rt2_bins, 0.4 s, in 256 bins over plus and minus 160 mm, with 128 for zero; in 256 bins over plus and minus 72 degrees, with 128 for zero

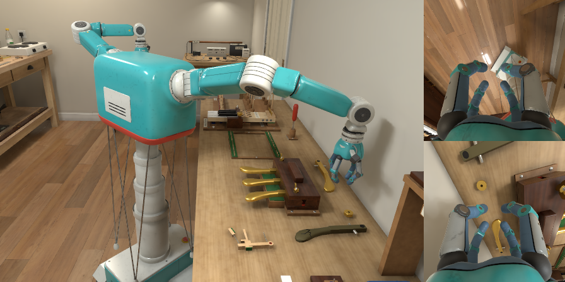R 158 -801 963, -1 2 -100, 24 97 1, 35, tips 0 -24 123, 24 0 123, 0 24 123, -24 0 124. L 300 443 1070, 1 0 -100, 96 -27 1, 36, tips 0 25 123, 25 0 123, 0 -24 123, -25 0 123. Base. Camera -738 -1110 1460, 66 63 -41, 70 -71 2

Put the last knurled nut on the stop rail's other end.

0 118 105 94 127 128 126 184 128 128 128 128 128 128 128 128 128 128 128 128 128 128 128 128 128 128 182 128 128 128 128 128 128 128 128 128 128 128 128 128 128 128
